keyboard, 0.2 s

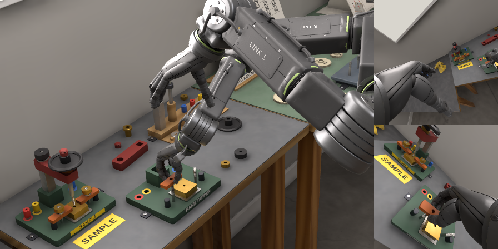R -102 916 1317, 0 100 0, -79 0 61, 17, tips 12 24 104, 20 54 105, 5 54 105, -9 36 47, -18 35 42. L -42 538 1023, 0 100 0, 97 0 -26, 81, tips 13 10 103, 18 -89 104, 3 -90 105, -11 -90 102, -24 -88 86. Base. Camera 1010, -3 50 87, 100 7 0

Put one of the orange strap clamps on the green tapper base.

R> a1 f2 x14
